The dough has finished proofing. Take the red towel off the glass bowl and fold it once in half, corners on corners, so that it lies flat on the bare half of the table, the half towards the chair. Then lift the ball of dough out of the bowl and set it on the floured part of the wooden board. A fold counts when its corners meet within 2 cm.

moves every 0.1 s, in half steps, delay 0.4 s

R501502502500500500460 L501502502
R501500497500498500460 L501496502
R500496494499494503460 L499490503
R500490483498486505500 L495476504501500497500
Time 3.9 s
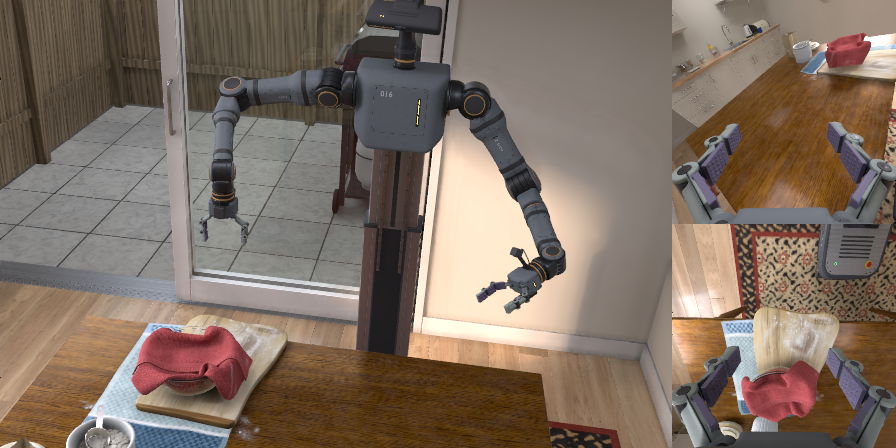C527 R428768738500600500599500485106e428679812 L614766664421532448456529585106e652727772

R499484473496478508460 L491462505
R499478462495468510460 L487444505502500495500
R498472454494462513465 L482432504502500495500
R498468448495456515500 L481424505
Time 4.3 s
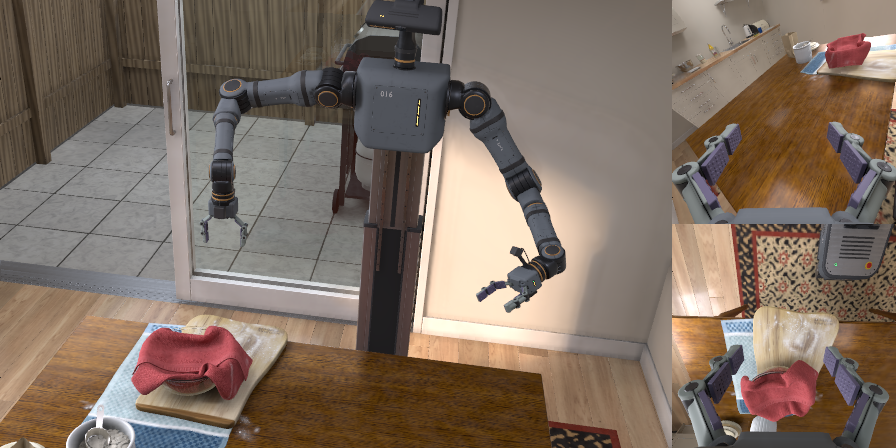C527 R427768737500600500599500487095e429681813 L613764664421533448456529585106e652727772

R497466446493454515500 L479420506501500497500
R497466444495454517500 L479418506
R497466444495454517500 L477416508498500501500
R497466444495454517500 L477416508497500503500
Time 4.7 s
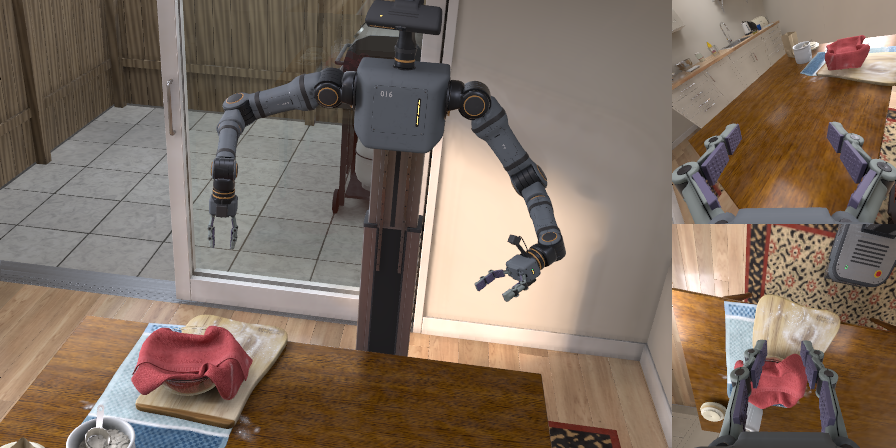C527 R427763730493600496599507508040e433695812 L611754664422536448457529585106e657723775

R497466444495454517500 L477416508
R497466444497454516500 L479422508498502505500
R497466444497454516500 L481430507498502505500
R497464444499454515500 L485444505498502505500
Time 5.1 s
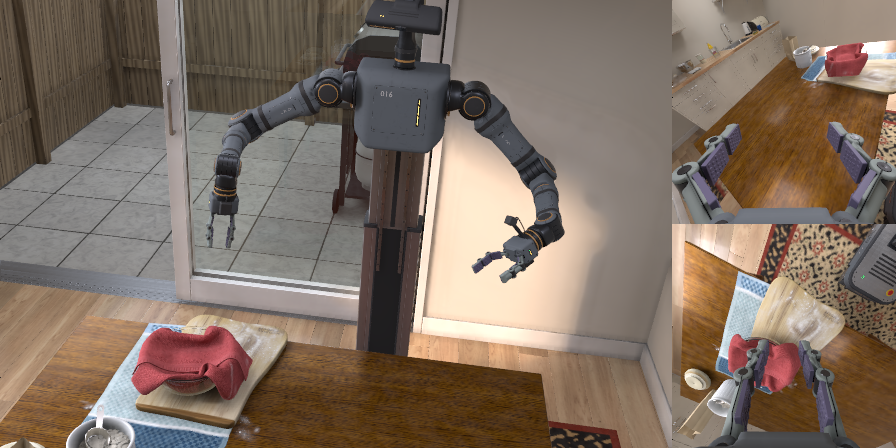C527 R426757720487599491593516534040e438706807 L607740665423536448456530585106e664717775

R497464444499454515500 L489458504498500505500
R494464443501454515500 L495474504
R494464443501452515500 L497486503
R494464443504452516500
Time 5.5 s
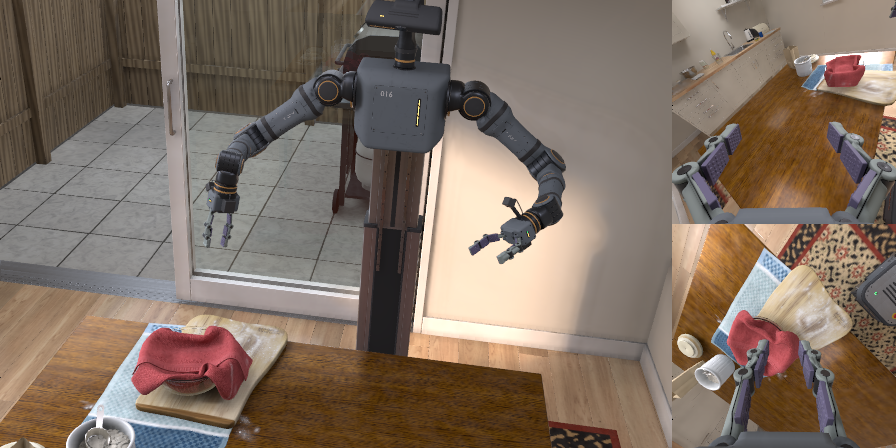C527 R425752712482597486581523553040e441712801 L604729666422534448456529585106e668712775

R496464442504454516500
R496464442505454515500
R496464442506454517500
R496464442506454517500
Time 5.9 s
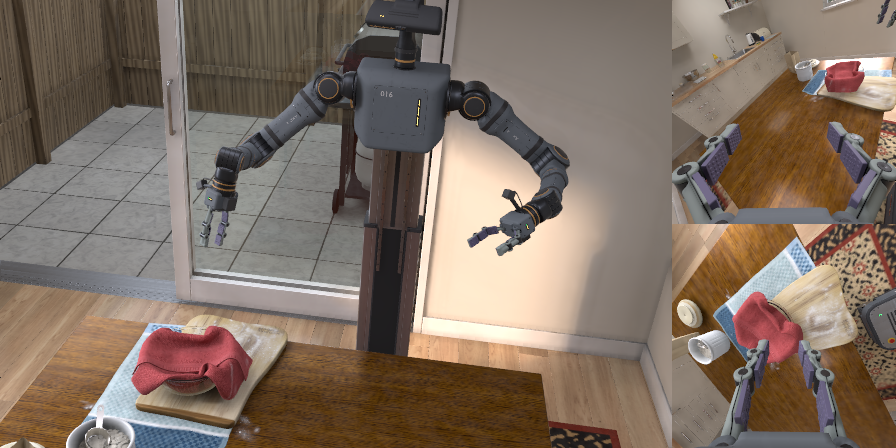C527 R424745701478596481560528575040e448717788 L603724666421533448456529585106e670709774

R496464442506454517500
R494464443509454518500
R494464443509456518500
R494464443509456520500
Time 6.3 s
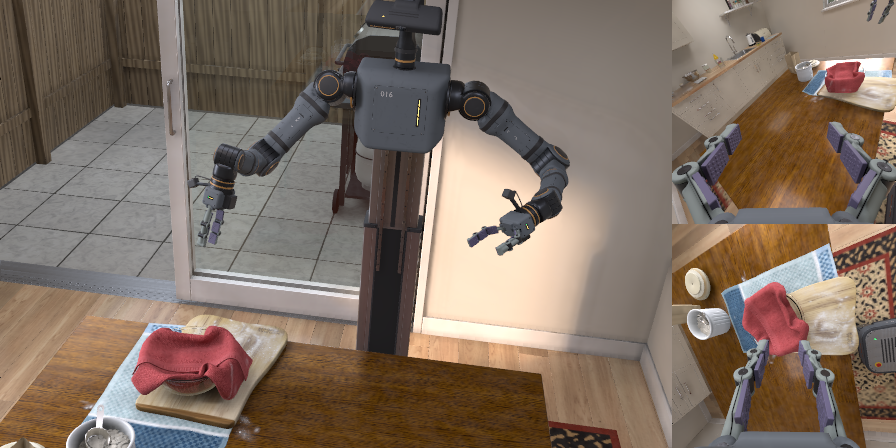C527 R423740692476595479539529587040e452718780 L603724666421533448456529585106e670709774

R497464444509456520500
R497464444509456520500
R497464444508456521500
R494464443508456521500
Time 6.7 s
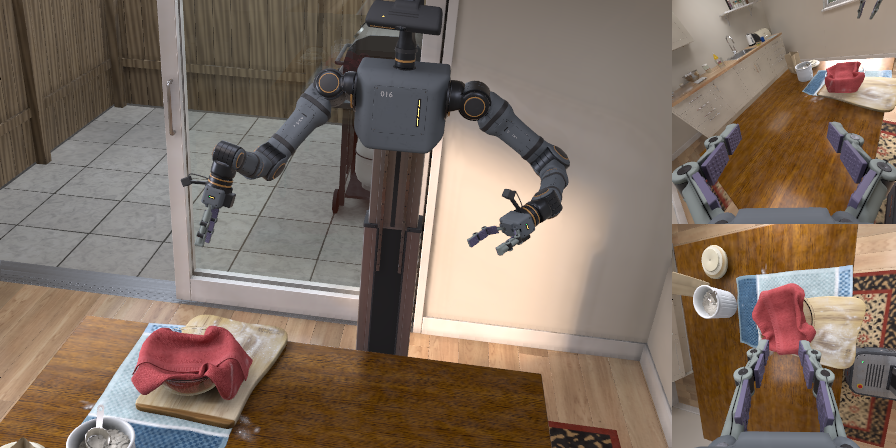C527 R422734682473593477513527595040e457716768 L603724666421533448456529585106e670709774

R494464443508456521500
R494464443508456523500
R495464444508456523500
R495466446508460521500
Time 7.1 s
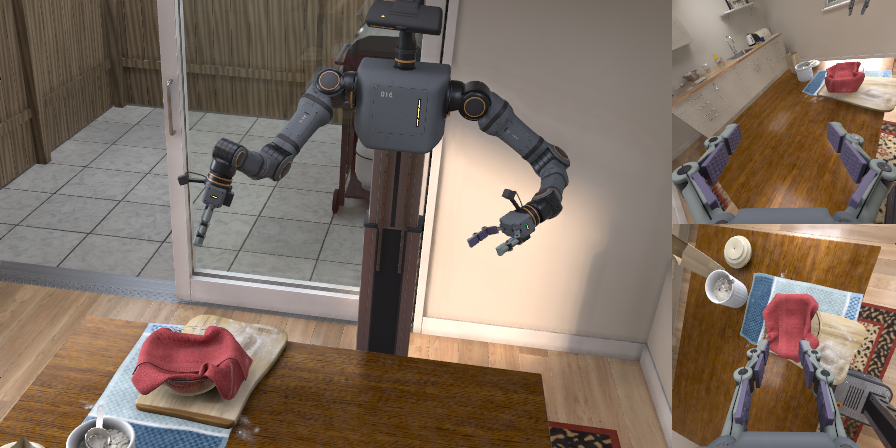C527 R422727671468591475483521596040e463710757 L603724666421533448456529585106e670709774

R496468453507464519500
R497474463505470515500
R497482474505478513500
R498490484501486508500
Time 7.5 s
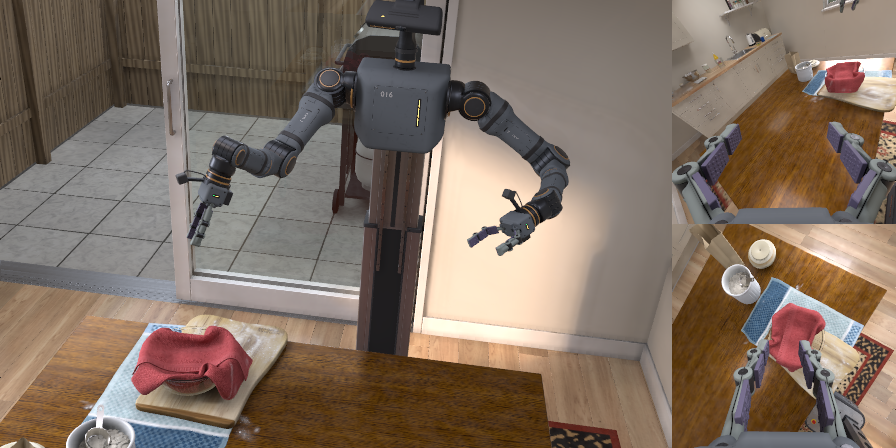C527 R421722663464589472460513591040e466705751 L603724666421533448456529585106e670709774

hold
hold
R499500503
R499500504500500500500
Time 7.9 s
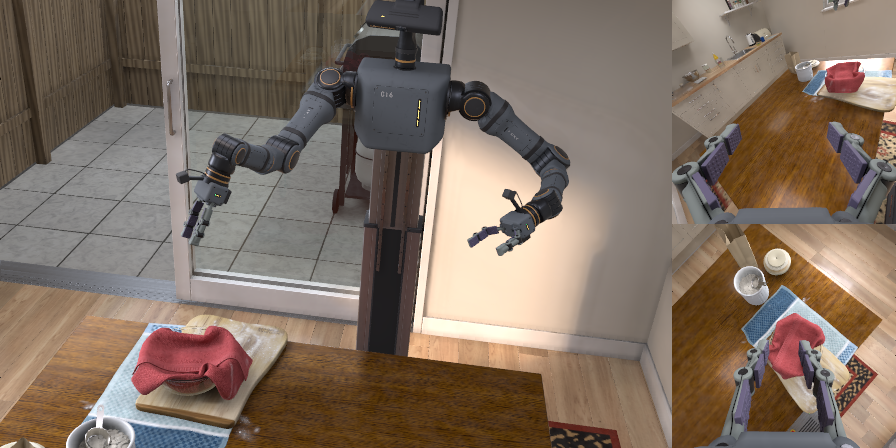C527 R420718656462587469445506584040e468700746 L603724666421533448456529585106e670709775

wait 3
R499502504 L502502506
R500502506
hold
R500502506
L499500504
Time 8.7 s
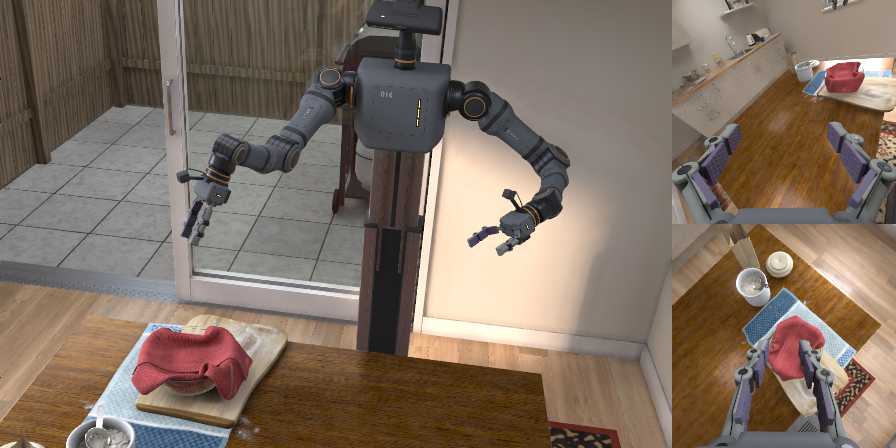C527 R420717655461587468444505582040e469699745 L603724666421533448456529585106e670709775

hold
hold
R499502503
R499506503 L501506504
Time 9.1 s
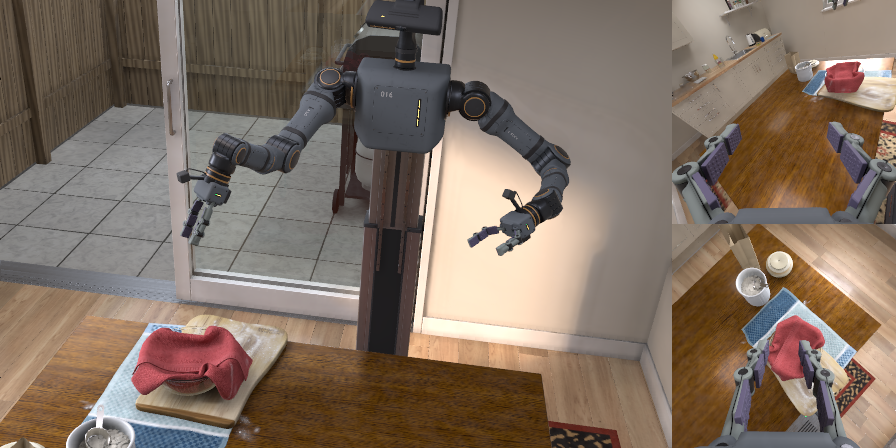C527 R420718656461587468444505582040e469699745 L603725666421532448456529585106e670709775

R499514504e501504496 L501514504e499514496
R499524504e501516496 L501524504e499524496
R499534504e501528496 L499534504e501536496
R501544502e502536493 L499544504e501544496
R501554502e502544495 L501554504e498554494
R501564502e501550497 L501562502e494562496
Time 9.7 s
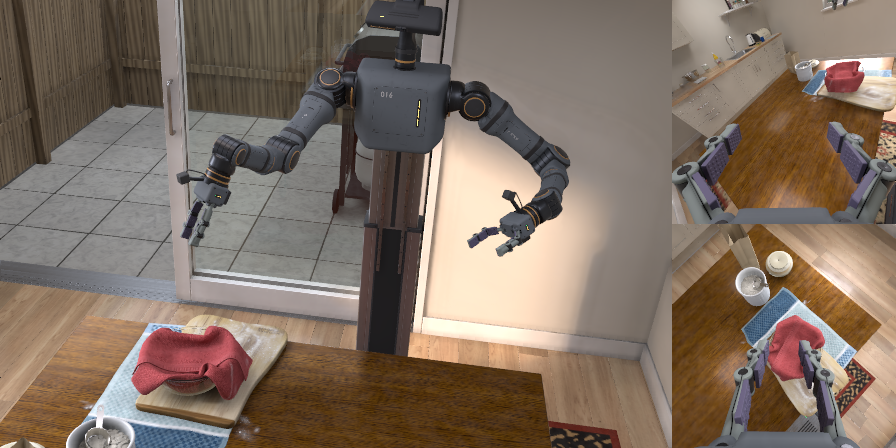C527 R420719656461587468444505582040e468700745 L603726666421533448456529585106e670709775

R499566504e501552497 L501566502e492564496
R499566504e501552497 L499564504e492564496
R499560504e501550497 L499560504e497560497
R499558504e501548496 L499558504e499558496
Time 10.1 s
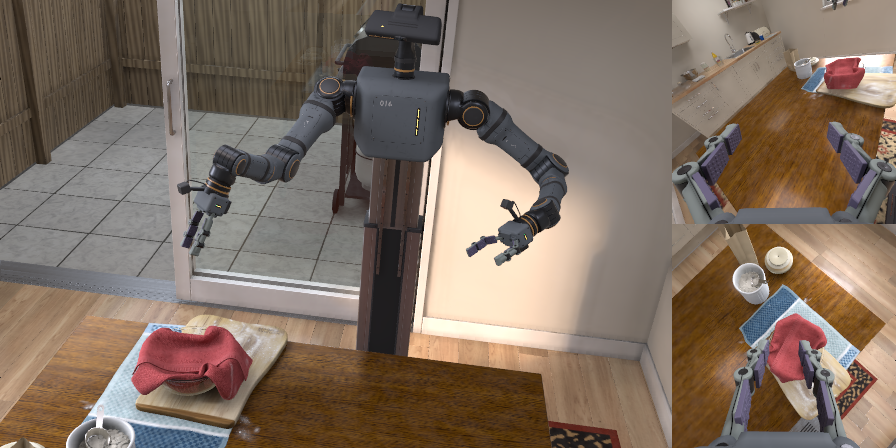C527 R420726656461587468444505582040e468707745 L603733666421533448456529585106e670716775

R499556503e502548495 L501556504e498558494
R501558502e502548495 L501558504e498558494
R501556502e502548495 L501554502e498556494
R501556504e501548496 L501556502e498556494
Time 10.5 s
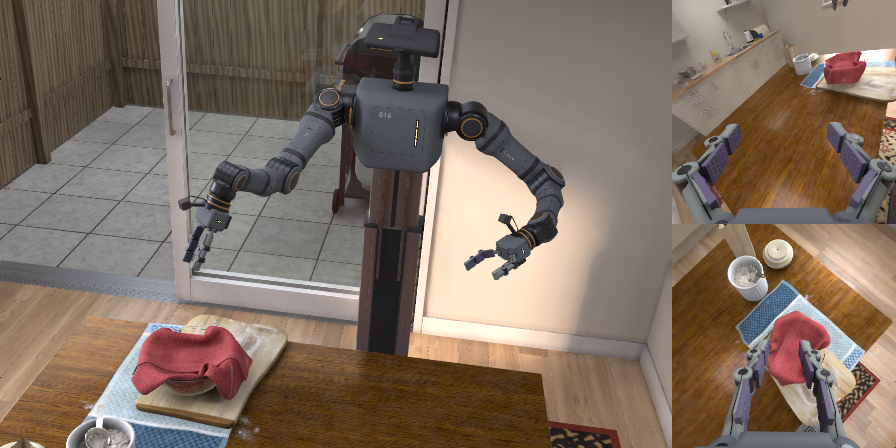C527 R420737656461587468444505582040e469716746 L603743666421532448456529585106e669726775

R499554504e501548496 L501554504e499556496
R499554504e501546496 L501554504e501554496
R499556503e501548496 L499556504e499556496
R501556502e502548495 L499556504e499556496
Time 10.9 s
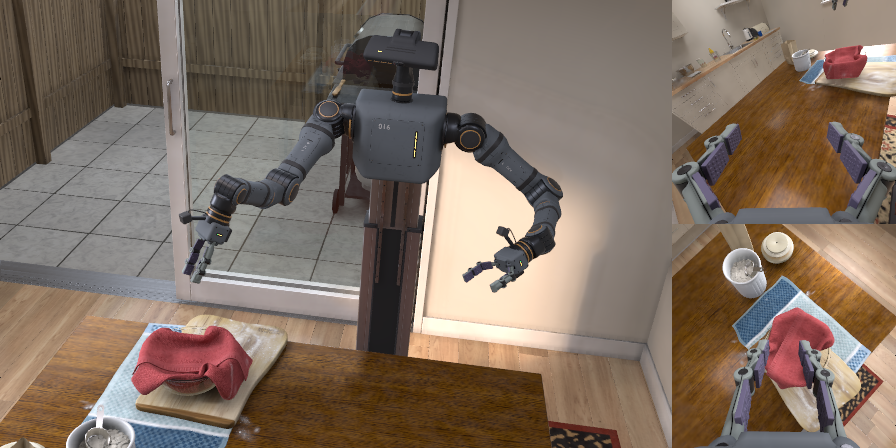C527 R420746656461587468444505582040e469725746 L603753666421532448456529585106e669735775

R501558502e501548496 L499558503e499558496
R501556502e501548496 L501556502e499556496
R499558504e501548496 L501556502e498556494
R499554504e501548496 L501554504e499554496
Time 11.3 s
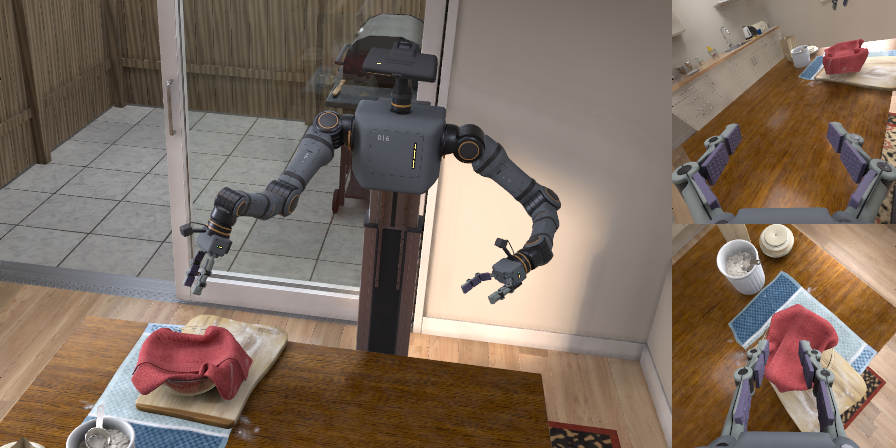C527 R420756656461587468444505582040e469737746 L603763666421532448456529585106e669746775

R499556504e501548496 L501556504e499554496
R499552503e501546496 L501554504e501554496
R501556502e501548496 L501556504e499556496
R501556502e501548496 L499556503e499556496
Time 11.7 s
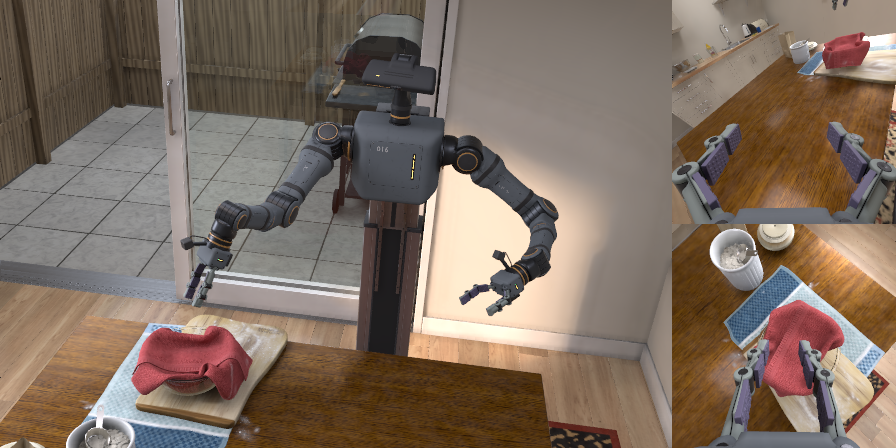C527 R420765656461587468444505582040e469746746 L603772666421532448456529585106e669756775

R501556502e501548496 L499554503e499556496
R499558503e501548496 L499556503e499556496
R499556503e501548496 L501554504e501554496
R499556504e501550496 L501558504e499556496
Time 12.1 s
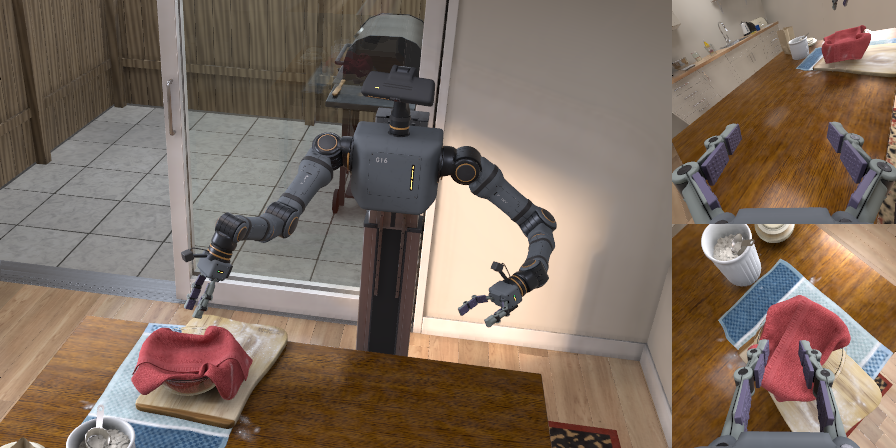C527 R420773656461587468444505582040e469752746 L603779666421532448456529585106e669762775

R501554504e501548496 L501556504e501556496
R501552504e501548496 L501554502e501554496
R501548502e502544493 L501546502e504550494
R501540502e502536493 L501538502e504540494
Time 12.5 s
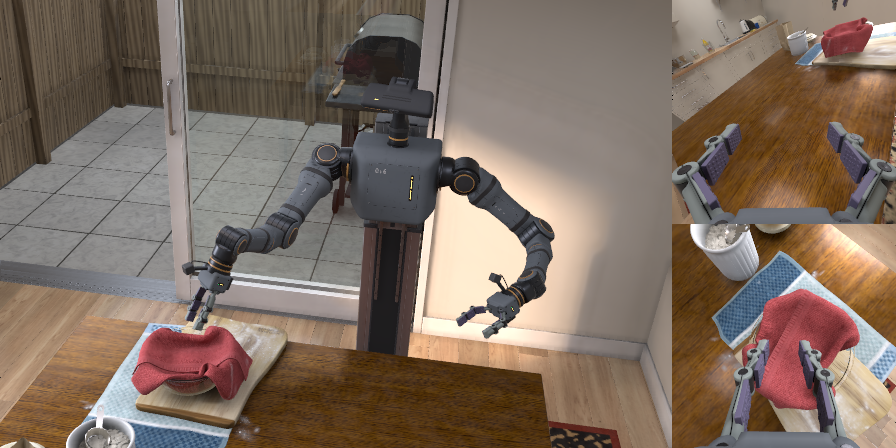C527 R420782656461587468444505582040e469761746 L603788666421532448456529585106e669771775

R499528503e500524494 L499528503e504530494
R499516503
L499508504
L501504504
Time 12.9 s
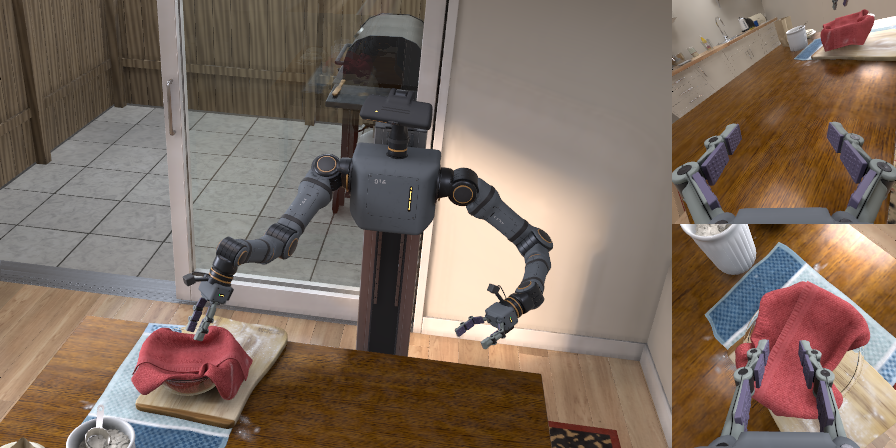C527 R420790656461587468444505582040e469770746 L603797666421532448456529585106e670780775

hold
hold
R501504502
hold
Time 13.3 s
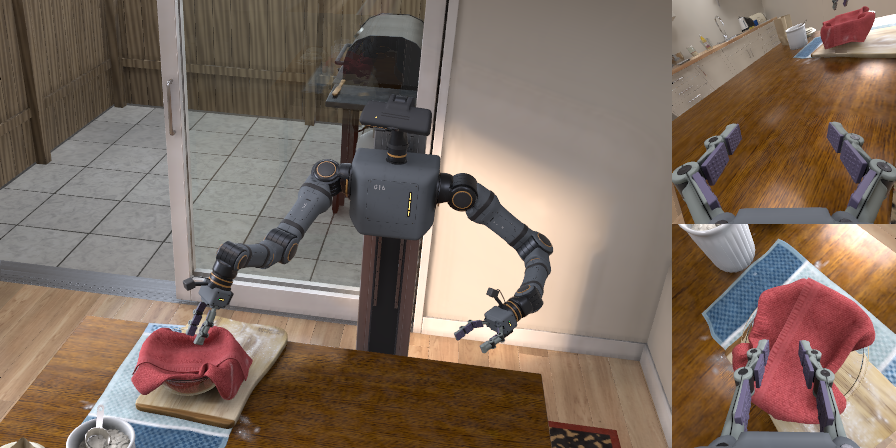C527 R420792656461587468444505582040e468774745 L603799666421532448456529585106e670784775

R501504502
R496510501
R491522499
R486538497
R481552494
R475564490
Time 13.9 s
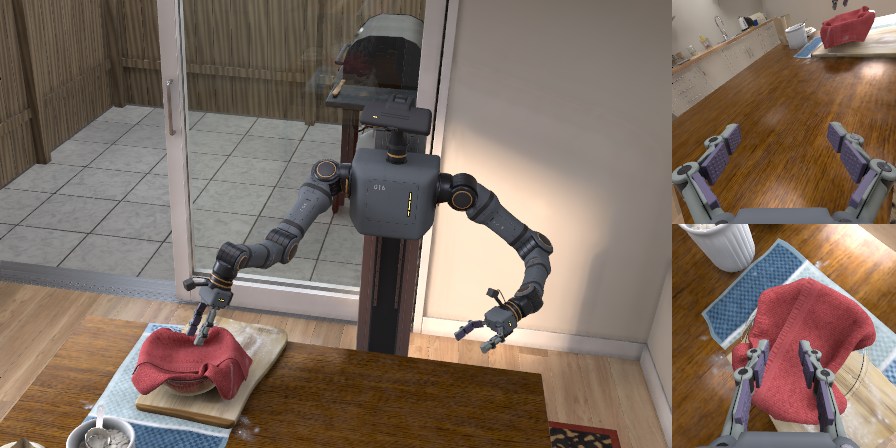C527 R420793656461587468444505582040e469774745 L603799666421532448456529585106e670784775

R472570489
R475568490
R480560492
R488550496
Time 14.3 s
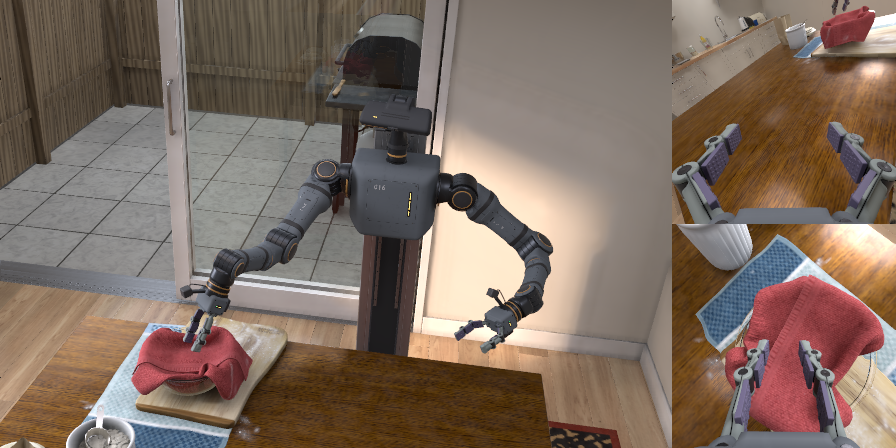C527 R418799655461587468444505583040e468774745 L603799666421532448456529585106e670784775

R493540498
R498532501
R498526501
R498524501
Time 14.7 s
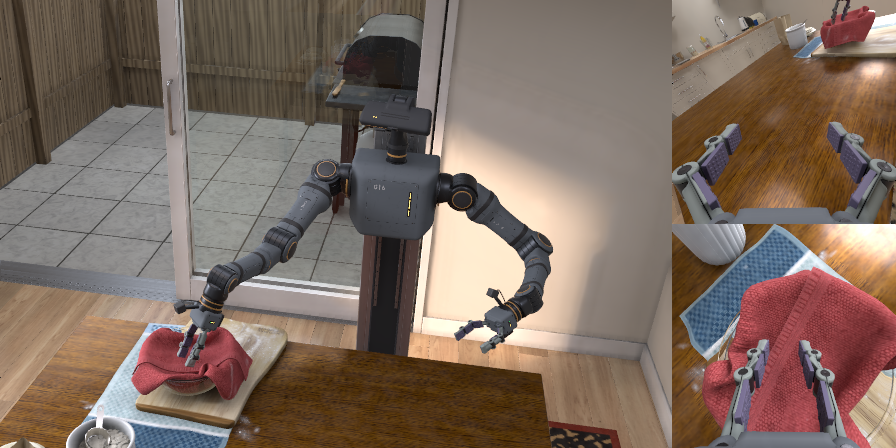C527 R413810652462587469444505583040e468773745 L603799666421533448456529585106e670784775

R498520501
hold
hold
hold
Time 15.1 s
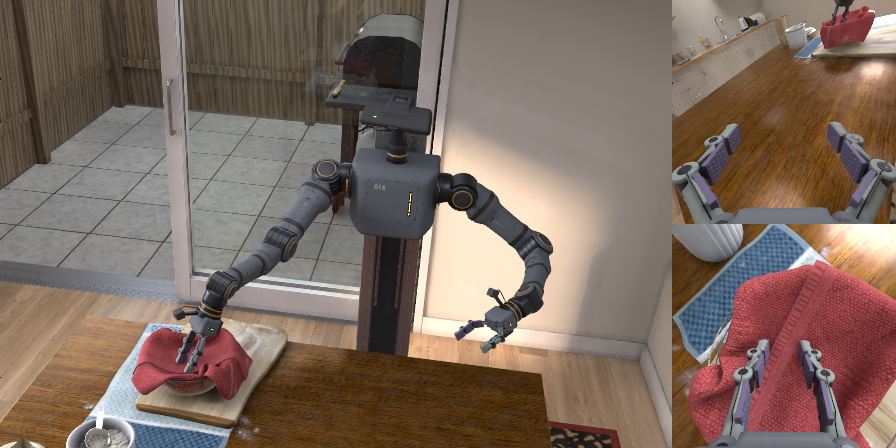C527 R413813652461586468444505583040e468773745 L603799666421532448456529585106e670784775

R501512502499498498460
R504512499
R506512493
R509512490
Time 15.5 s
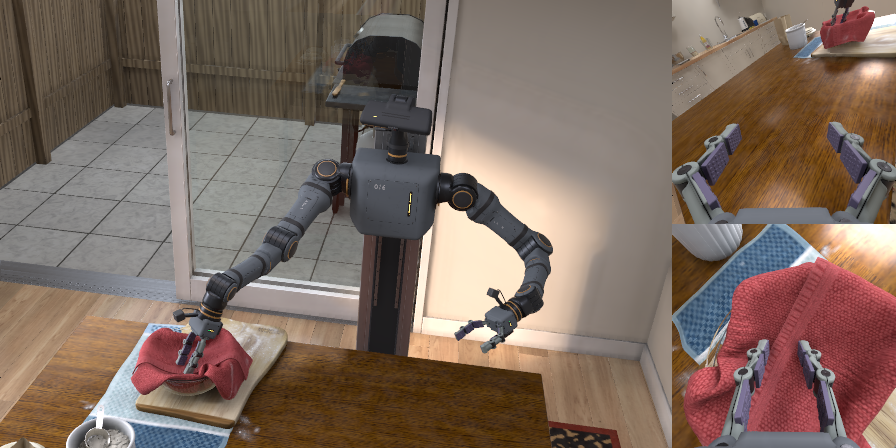C527 R413814652461586468444505583040e468772744 L603799666421532448456529585106e670784775

R509512490
R507512491
hold
hold
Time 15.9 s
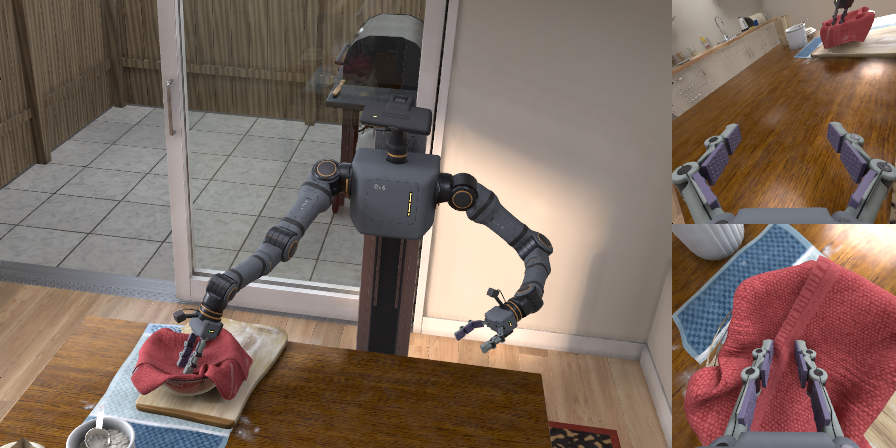C527 R413815651461586468443505582023e468772744 L603799666421532448456529585106e670784775

R503500501
R503490503
R502476506
R498464507
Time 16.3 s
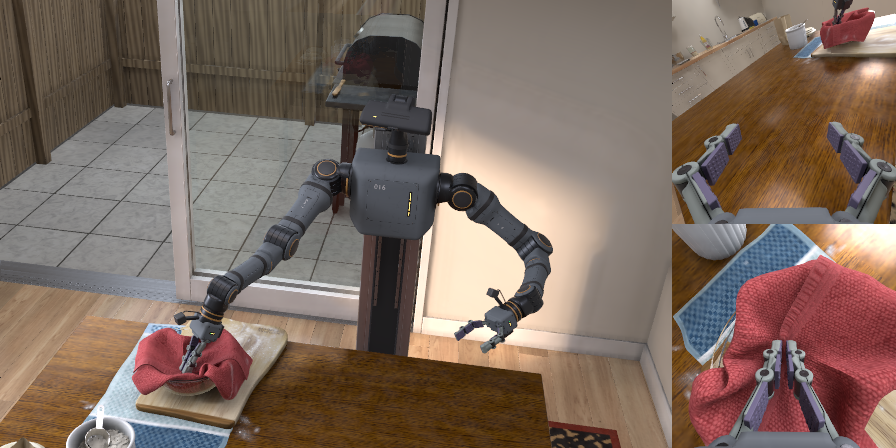C527 R414815650461586468443505582005e469770743 L603799666421532448456529585106e670784775

R497454510
R495448510
R495454510
R496464508
